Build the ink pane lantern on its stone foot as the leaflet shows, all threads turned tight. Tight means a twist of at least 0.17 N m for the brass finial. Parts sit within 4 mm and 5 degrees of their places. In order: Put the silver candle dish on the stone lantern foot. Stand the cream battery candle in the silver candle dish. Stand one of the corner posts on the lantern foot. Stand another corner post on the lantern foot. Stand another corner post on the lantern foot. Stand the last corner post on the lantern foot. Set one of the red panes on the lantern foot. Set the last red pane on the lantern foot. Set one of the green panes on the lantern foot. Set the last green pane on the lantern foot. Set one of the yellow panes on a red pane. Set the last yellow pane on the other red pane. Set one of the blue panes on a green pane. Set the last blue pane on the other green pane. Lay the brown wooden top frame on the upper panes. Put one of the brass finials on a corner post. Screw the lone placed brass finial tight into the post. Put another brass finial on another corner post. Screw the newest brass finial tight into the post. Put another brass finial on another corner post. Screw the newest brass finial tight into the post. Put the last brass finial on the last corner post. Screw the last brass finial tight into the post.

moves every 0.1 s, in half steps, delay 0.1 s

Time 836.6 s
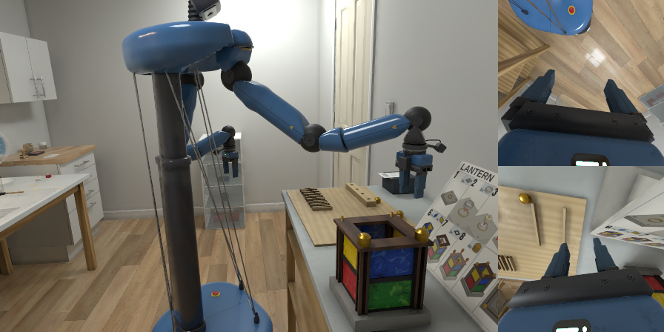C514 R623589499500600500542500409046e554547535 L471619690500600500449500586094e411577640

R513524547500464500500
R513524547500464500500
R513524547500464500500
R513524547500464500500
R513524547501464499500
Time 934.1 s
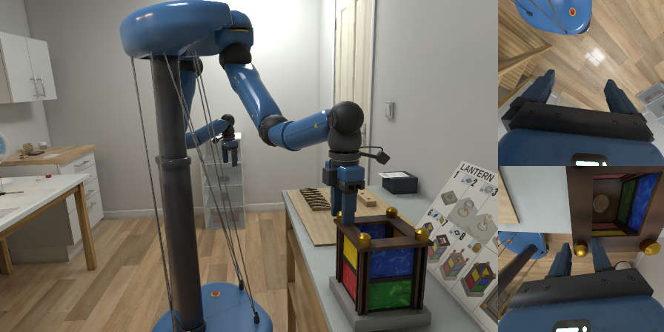C514 R551578432499600500524500403038e519534503 L471604690500600500449500586094e411562640

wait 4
R500500500500498500500
hold
R500500500500496500500
hold
hold
R500500500500542500500
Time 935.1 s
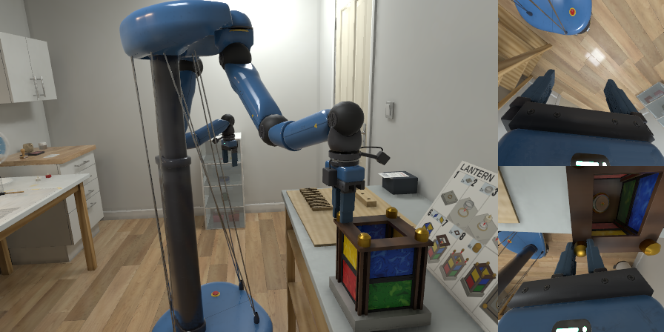C514 R551578432499600500524500403024e519534503 L471604690500600500449500586094e411562640

R500500500500586500500
R500500500500604500500
R500498500500600500500
R499498501500562500500
R499498501500522500500
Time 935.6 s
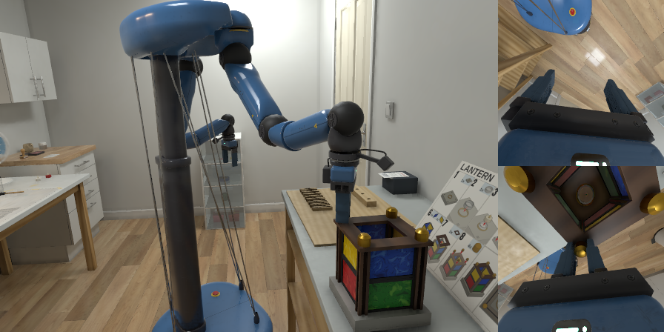C514 R552578432500600500452500412025e519534503 L471603690500600500449500586094e411562640

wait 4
R500498503
hold
hold
R500498503500502500514
hold
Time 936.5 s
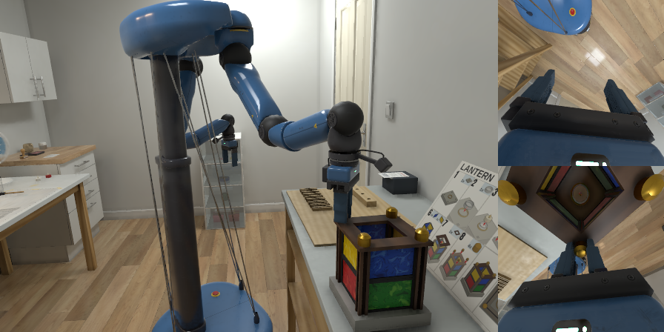C514 R552578432500600500448500415024e519534503 L471603690500600500449500586094e411562640

hold
hold
hold
hold
hold
hold
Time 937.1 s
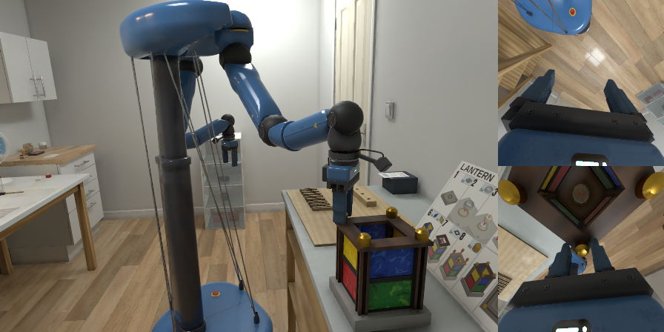C514 R552578432500600500448500415038e519534504 L471604690500600500449500586094e411562640

hold
R500480500
R504460501500498500522
R523460508500494500500
R545470517500492500500
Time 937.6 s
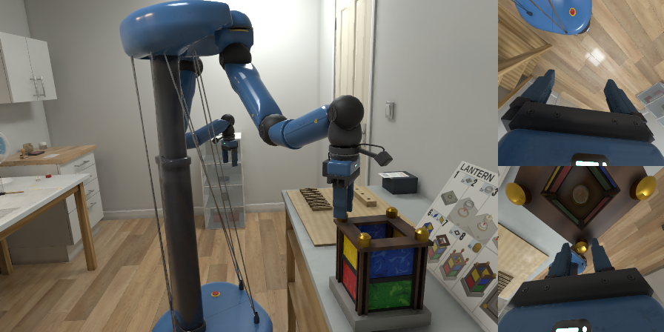C514 R553572432500600500448500414038e520532503 L471603690500600500449500586094e411562640

R567482529500488500500
R577494542500484500500
R571512559500482500500
R557524573500482500500
R549532576500482500500
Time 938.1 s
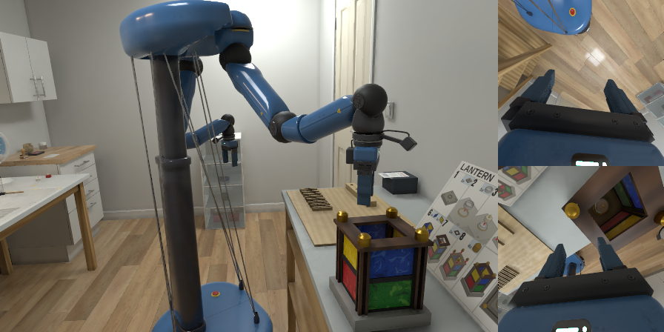C514 R571571444499600500461500408060e529535510 L471604690500600500449500586094e411562640

R547536575501482499500
R550538572501484499500
R551538565500484500500
R544532549501486501500
R533522535501490501500
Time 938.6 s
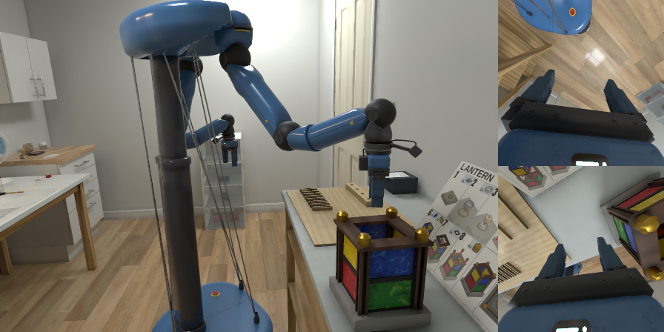C514 R584581464500600500476500403060e533542521 L471604690500600500449500586094e411562640

R517510517
R504502504
R499498499500500497500
hold
hold
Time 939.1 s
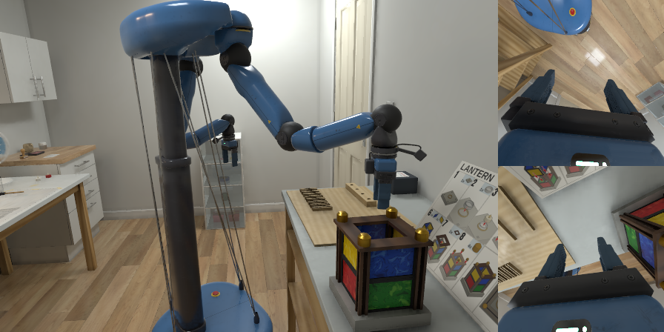C514 R587583467500600500480500402060e533542523 L471604690500600500449500586094e411562640

hold
hold
R500500500
R500500500
hold
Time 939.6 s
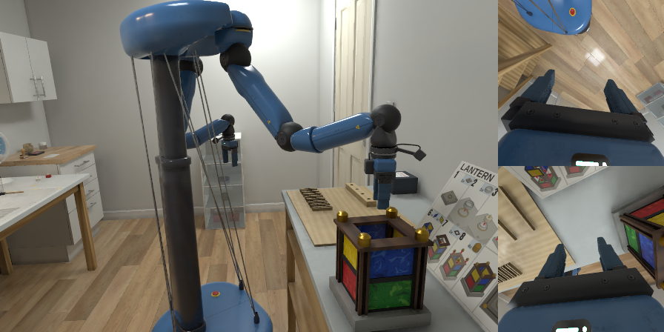C514 R588583467500600500479500402060e533542523 L471604690500600500449500586094e411562640

hold
hold
hold
hold
hold
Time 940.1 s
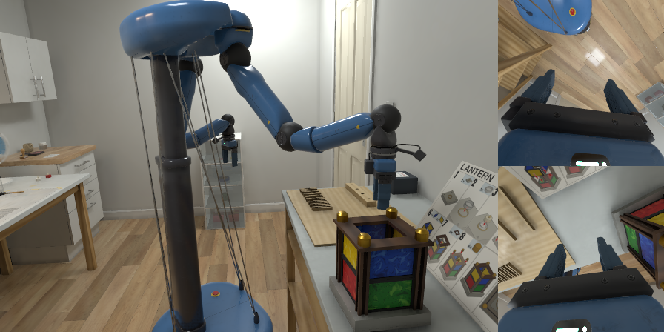C514 R588583467500600500479500402060e533542523 L471604690500600500449500586094e411562640

done
